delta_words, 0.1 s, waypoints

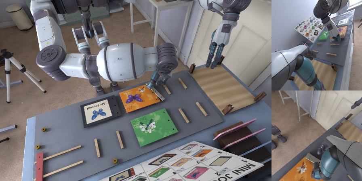R 80 610 486, -39 91 -15, 67 39 63, 20, tips 24 30 134, 26 87 136, 8 54 93. L 376 507 603, 0 100 0, 34 0 94, 119, tips 22 14 152, 30 -130 154, 6 -130 154. Base. Camera 1449, -2 80 60, 100 3 0

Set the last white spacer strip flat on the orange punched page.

R left 7 down 15 near 2 tipaway 0 open 1t500500500i500500500m500500500 L left 1 near 1 B500500500
